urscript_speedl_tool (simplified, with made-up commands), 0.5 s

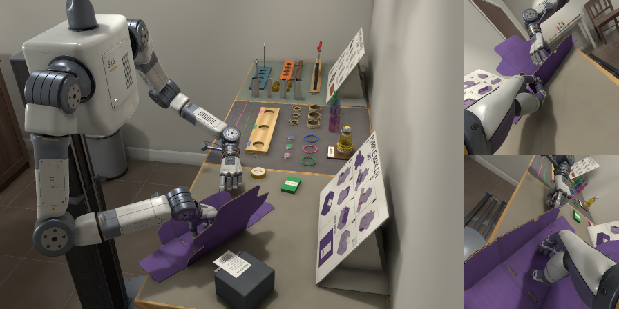R -125 928 1032, 1 100 0, 47 0 88, 40, tips 16 19 124, 21 73 125, 4 74 125, -12 75 122, -27 77 109. L -51 942 1239, -1 89 -45, 2 45 89, 0, tips 33 -78 95, 29 -110 121, 5 -40 64, -10 -38 59, -22 -37 54. Base. Camera 1765, -2 53 85, 100 3 0

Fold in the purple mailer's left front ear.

right: speedl(in_tool([0.001, 0.000, 0.000, 0.00, 0.00, 0.00]), a=5)
right: rq_move(148)
right: set_thumb([0.000, 0.002, 0.002])
right: set_index([0.000, 0.003, 0.001])
right: set_middle([0.000, 0.000, 0.000])
right: set_ring([0.000, 0.000, 0.000])
right: set_little([0.000, 0.000, 0.000])
left: speedl(in_tool([-0.048, -0.018, 0.010, 0.04, 0.10, 0.20]), a=5)
left: rq_move(255)
left: set_thumb([0.000, 0.000, 0.000])
left: set_index([-0.001, 0.002, 0.001])
left: set_middle([0.000, 0.000, 0.000])
left: set_ring([0.000, 0.000, 0.000])
left: set_little([0.000, 0.000, 0.000])
set_base([0.000, 0.000, 0.000])
